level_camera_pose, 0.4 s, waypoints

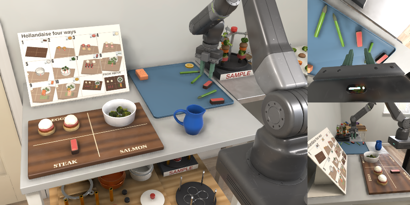R 255 616 1179, 0 100 -1, 81 0 -58, 33. Base. Camera 696, 1 55 83, 100 -3 0
R564654545500600499581500442033 B500500500

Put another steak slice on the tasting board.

R568659549500600500581500441033
